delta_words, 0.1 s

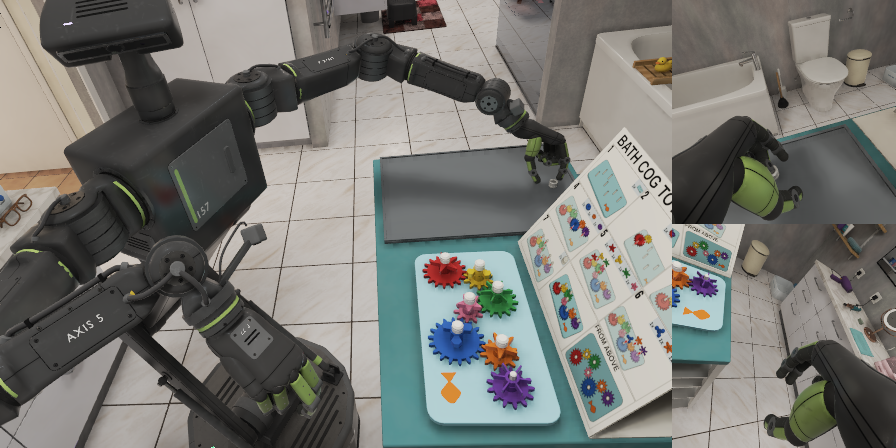R -133 556 335, -1 100 0, 82 1 -58, 45, tips 15 17 124, 24 76 125, 7 77 125, -10 40 66, -22 39 59. L 403 681 905, 5 89 -45, -100 4 -4, 21, tips 15 -21 124, 15 -70 125, 6 -43 74, -10 -40 66, -21 -39 59. Base. Camera 738, -8 64 76, 99 12 0

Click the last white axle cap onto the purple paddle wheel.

R right 0 open 1t500499499i500500500m500501500r500500500l500500500 L right 14 down 3 away 15 tipnear 7 ccw 3 tipleft 1 close 11t500494499i500506499m500500499r500500500l500500499 B500500500
